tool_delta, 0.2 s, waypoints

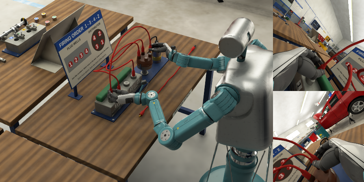R 72 1351 2077, -98 9 17, 17 3 99, 12, tips 15 33 124, 24 60 125, 6 60 125. L -148 1393 1720, -71 9 70, 70 1 71, 11, tips 15 -34 124, 24 -60 125, 8 -60 125. Base. Camera 2339, -1 63 78, 100 1 0

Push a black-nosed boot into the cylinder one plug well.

R492500501500500500488t503526489i498487495m499488495 L493499500500500500489t503473489i497513495m498514493
